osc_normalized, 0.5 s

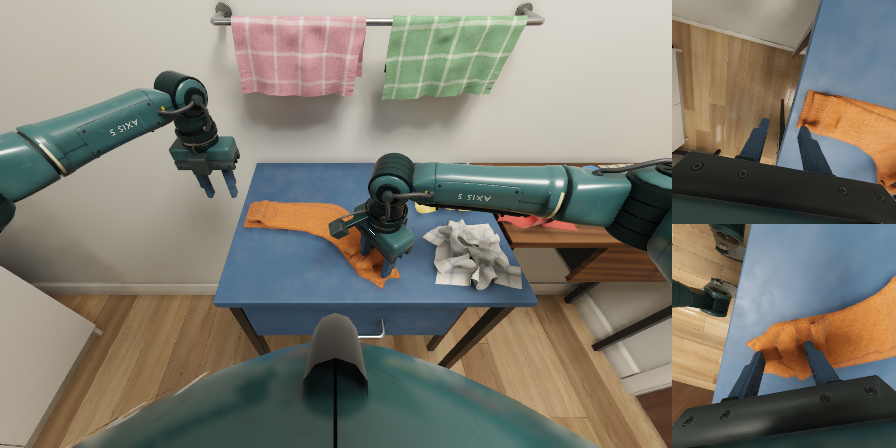R 430 -81 197, 1 1 -100, 83 56 1, 55. L 569 249 261, 0 -1 -100, 0 -100 1, 40. Base. Head 0 48. Camera 108 0 666, 67 0 -74, 0 -100 0

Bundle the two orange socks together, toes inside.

[0.005, 0.005, -0.026, 0.000, 0.000, 0.000, 0.01, 0.000, 0.000, 0.000, 0.000, 0.000, 0.000, 0.26, 0.000, 0.000, 0.000, 0.000, 0.000]
